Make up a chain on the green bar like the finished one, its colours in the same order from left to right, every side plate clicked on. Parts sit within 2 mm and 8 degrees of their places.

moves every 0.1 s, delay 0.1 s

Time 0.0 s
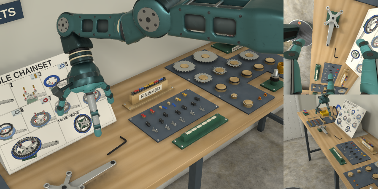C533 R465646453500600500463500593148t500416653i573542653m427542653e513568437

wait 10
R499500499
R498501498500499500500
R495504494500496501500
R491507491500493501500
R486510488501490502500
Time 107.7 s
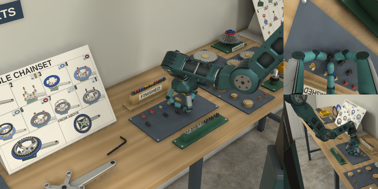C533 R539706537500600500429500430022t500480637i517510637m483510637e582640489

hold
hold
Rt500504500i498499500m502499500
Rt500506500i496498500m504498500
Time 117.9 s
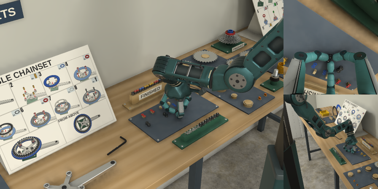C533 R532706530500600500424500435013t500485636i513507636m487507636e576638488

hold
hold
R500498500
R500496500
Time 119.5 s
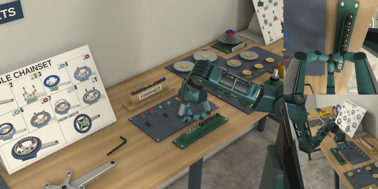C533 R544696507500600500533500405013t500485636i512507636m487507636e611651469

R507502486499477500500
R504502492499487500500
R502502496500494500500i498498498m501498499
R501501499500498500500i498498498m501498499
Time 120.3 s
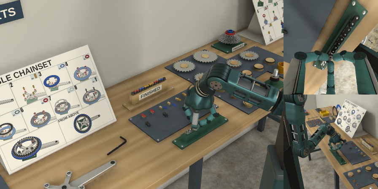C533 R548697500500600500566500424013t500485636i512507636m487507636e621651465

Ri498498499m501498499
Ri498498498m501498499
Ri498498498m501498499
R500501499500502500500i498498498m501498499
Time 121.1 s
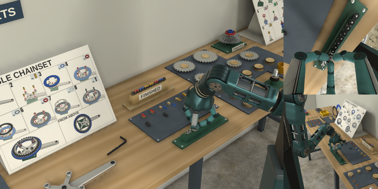C533 R548697499500600500563500422013t500485636i512507636m487507636e621651465

Ri498498499m501498499
Ri498498499m501498499
Ri498498498m501498499
Ri498498498m501498499
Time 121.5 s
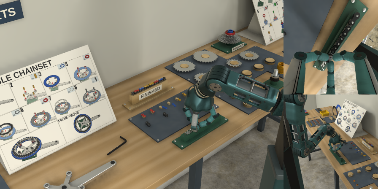C533 R548698499500600500563500422013t500485636i512507636m488507636e621651465

Ri498498498m501498499
Ri498498499m501498499
Ri498498499m501498499
R500501500i498498499m501498499
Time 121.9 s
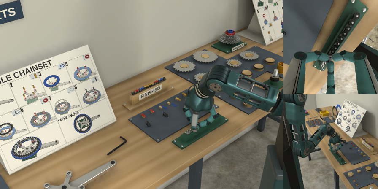C533 R548698499500600500563500422013t500485636i512507636m488507636e621651465

R500503500i498498498m501498499
R500505500i498498498m501498499
R500504500i498498498m501498499
R500503500i498498499m501498499
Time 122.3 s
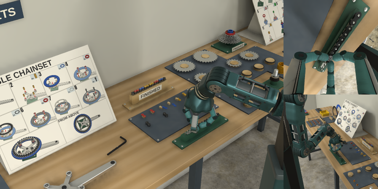C533 R548699499500600500563500423013t500485636i512507636m488507636e621651465

Ri498498499m501498499
R501501500i498498499m501498499
Ri498498498m501498499
R500500500i498498498m501498499
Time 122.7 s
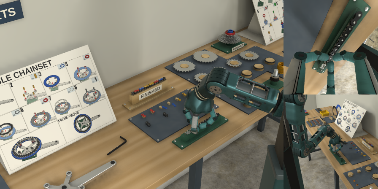C533 R548700499500600500563500423013t500485636i512507637m488507636e621651465

Ri498498498m501498499
Rt500502499i499498499m501498499
Rt500501500i500499500m500499500
Rt500499500i501500500m499500500
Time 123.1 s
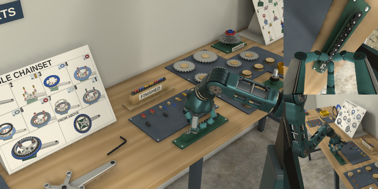C533 R548700499500600500563500422013t500485636i512507636m488507636e621651465

Rt500498500i501501500m499501500
Rt500497500i502501500m498501500
Rt500497500i503502500m497502500
Ri504502500m496502500
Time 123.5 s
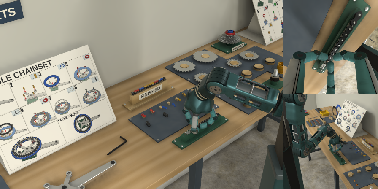C533 R548700499500600500563500422016t500482637i514508637m486508636e621651465

hold
hold
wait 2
R500498500
R500496500
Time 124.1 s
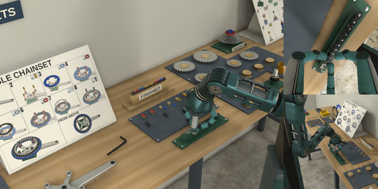C533 R548700499500600500563500422022t500481637i517510637m483510636e621651465

R500493500
R499491500
R494492502500499500500
R487495504500497500500
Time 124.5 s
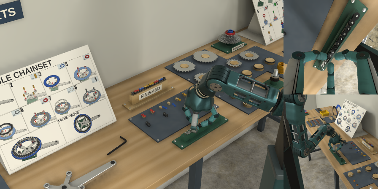C533 R548697499500600500563500422023t500481637i517510637m483510636e621651465

R475498508500494500500
R462500513500491500500
R449502516500488500500
R442504518500487500500
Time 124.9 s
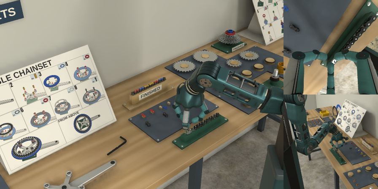C533 R535696503500600500571500430023t500481637i517510637m483510636e605650470

R442507518500487500500
R445509518500487501500
R455509514500489501500
R467508510500492501500
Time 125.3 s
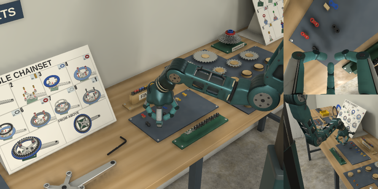C533 R510699511501600500583499445023t500481637i517510637m483510636e585644479

R481507506500496501500
R492504503500498501500
hold
R500500500
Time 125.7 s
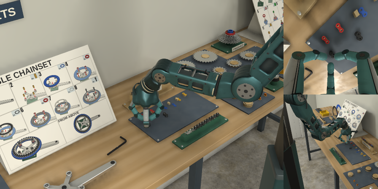C533 R503702513501600500586499450023t500481637i517510637m483510636e580642481

hold
hold
hold
R501504500500499500500
R501508500500498500500
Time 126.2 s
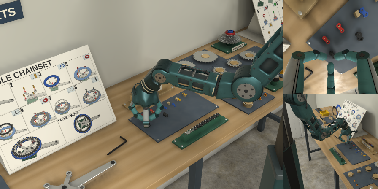C533 R503702513500600500587500450023t500481637i517510637m483510636e580642481

R501509500
R501508500500499500500
R501506500
R500504500
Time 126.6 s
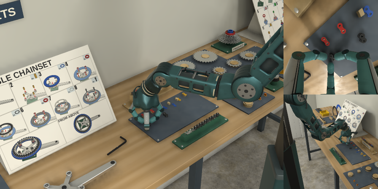C533 R503705513500600500588500452023t500481637i517510637m483510636e580642481

R500502500
hold
Rt500499500
hold
Rt500503500i498499500m502499500
Rt500505500i496498500m504498500
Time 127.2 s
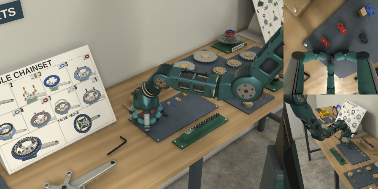C533 R503706513500600500588500452022t500481636i517510636m483510636e580642481

hold
Rt500504500i496498500m504498500
Rt500504500i496498500m504498500
Rt500499500i500500501m504498500
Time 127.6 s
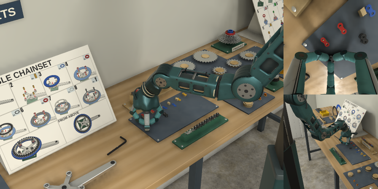C533 R504706513500600500588500452013t500486637i513508637m487507637e580642481

Rt500500499i499499499m501499499
Rt500501499i497498498m502499498
hold
hold
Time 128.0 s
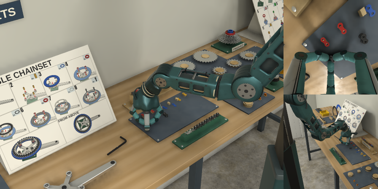C533 R504706513500600500588500452013t500486636i513508637m488507636e580642481

R500499500
R500496500
R501492499500502500500t500501499
R505488498500505500500
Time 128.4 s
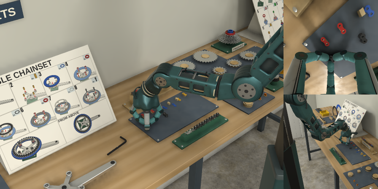C533 R504705513500600500587500452013t500486636i513508637m488507637e580642481

R512486495501513500500
R520485491500522500500
R529486487500532500500
R537488484500541500500
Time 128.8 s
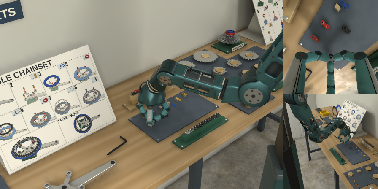C533 R512699509500600500568500427013t500486636i513508637m488507637e587645476

R542491482500548499500
R544494481500551499500
R543498481500550499500
R540500483500546499500
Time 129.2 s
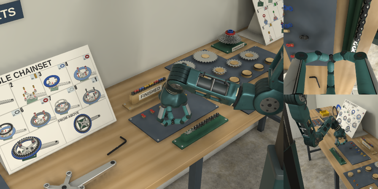C533 R530696502499600500502500400013t500486636i513508637m488507637e595648471

R532502486499537499500
R524502490499527499500
R515502494499516498500
R507502497500508498500
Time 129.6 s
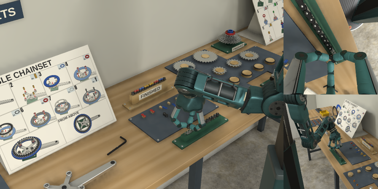C533 R541696497499600500461500408013t500486636i513508637m488507637e599649470

R502501499500503499500
hold
R500500500
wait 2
R500501500500497500500
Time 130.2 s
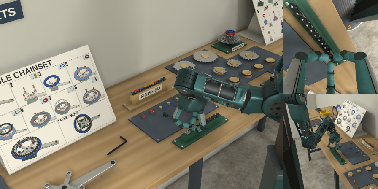C533 R542697497500600500459500409013t500486636i513508637m488507637e599649470

R500502501500495500500
R500503500
R500503500
hold
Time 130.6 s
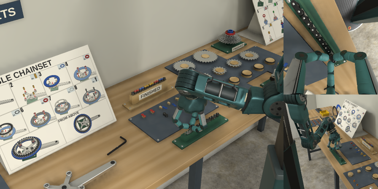C533 R542698497500600500463500407013t500486636i513508637m488507637e599649470

R500501500
hold
hold
hold
R500502500
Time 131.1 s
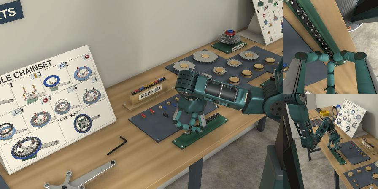C533 R542698497500600500463500407013t500486636i513508637m488507637e599649470

R500505500
R500505500
R500504500
hold
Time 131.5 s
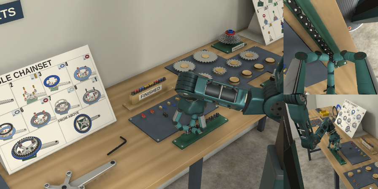C533 R542699497500600500463500407013t500486636i513508637m488507637e600649470

hold
hold
Ri497499498
Ri498500499m501500499
Rt500499500i499500500m501500500
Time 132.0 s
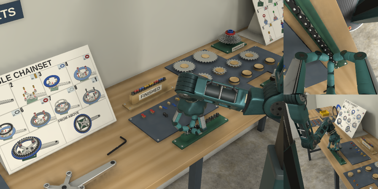C533 R542700497500600500463500407013t500486636i513508637m488507636e600649470

Ri501501500m499501500
Rt500498500i502501500m498501500
Rt500497500i503501500m497502500
Rt500497500i503502500m497502500
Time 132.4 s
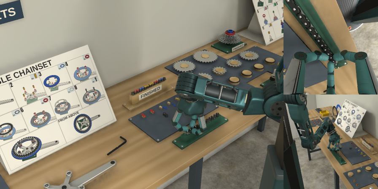C533 R542700497500600500463500407015t500484636i514508637m486508637e600649470

Rt500497500m497502500
Rt500498500
hold
Rt500499500
R500499500
R500497500
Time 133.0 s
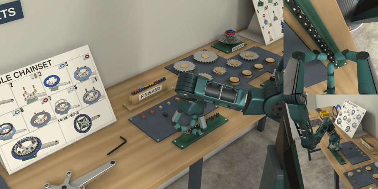C533 R542700497500600500463500407023t500481636i517510637m483510637e600649470

R500495500
R500492500
R500491503
R501493507500502500500
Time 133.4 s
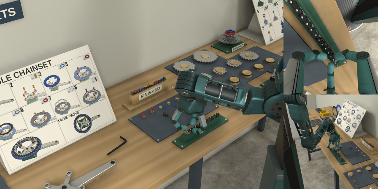C533 R541697497500600500463500407023t500480636i517510637m483510637e599649470

R501497515500504500500
R500499526500506500500
R499500539500508500500
R499500551500511500500
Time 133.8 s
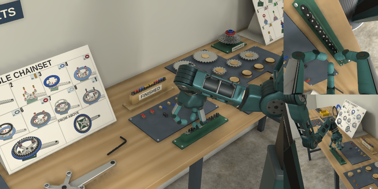C533 R542696506500600500456500410023t500480636i517510637m483510637e596648473

R499501560500514500500
R500503566500515500500
R500504566501515500500
R500505564501515500500
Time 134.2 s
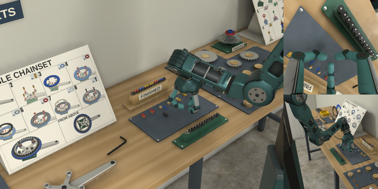C533 R541697528500600499441499419023t500480636i517510637m483510637e588645482

R500505557501513500500
R500505546501511500500
R499505533501508500500
R499503521501505500500
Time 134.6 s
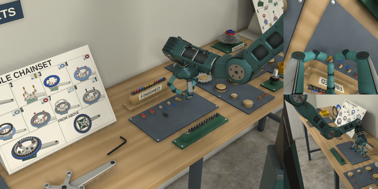C533 R541699554500600499426500433023t500480636i517510637m483510637e577633501

R500502511
R500501504501501500500
R500500501
hold
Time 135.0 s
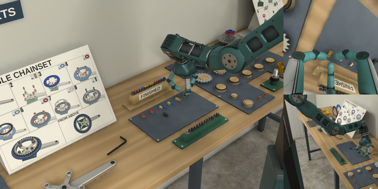C533 R541700559500600500424500436023t500480636i517510637m483510637e575631504

hold
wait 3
R500504499
R501507499
R501509499
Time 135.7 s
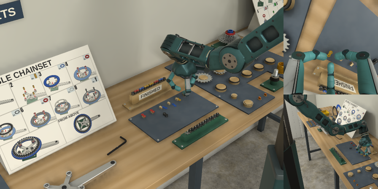C533 R541701559500600500423500436023t500480636i517510637m483510637e575631504

R500509500
R500506500
R500503500
hold
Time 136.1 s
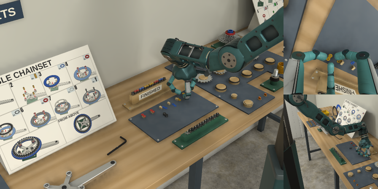C533 R541704558500600500424500436023t500480636i517510637m483510637e575630504

hold
R500500500
hold
Rt500503500i497498500m503499500
Rt500505500i495497499m504497500
hold
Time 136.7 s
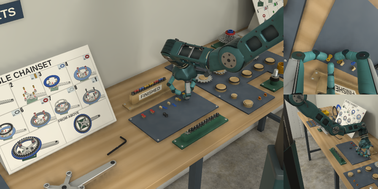C533 R541705558500600500424500436022t500481636i517510637m483510637e575630504

Rt500504500i495497500m505497500
Rt500504500i496498500m505497500
Rt500504500i496498500
Rt500499500i495497500m505497500
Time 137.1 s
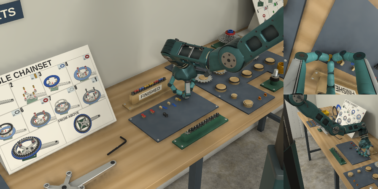C533 R541705558500600500424500436010t500486636i511506637m489507637e575630504

Rt500500499i499499499m501499499
Rt500501499i499499498m501499498
hold
hold
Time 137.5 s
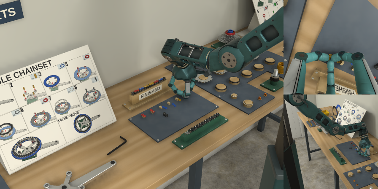C533 R541705558500600500424500436007t500486636i509505636m491505637e575630504

hold
R500499500
R500496500500499500500
R500492498500498500500
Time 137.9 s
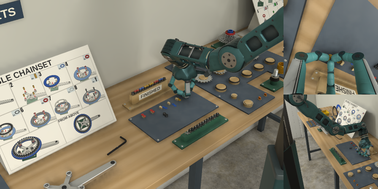C533 R541704558500600500424500435007t500486636i509505636m491505636e575631504

R502489494500495500500
R504488485500488500500
R506489475500480500500
R510490463500470500500t500502499i500499500m500499500
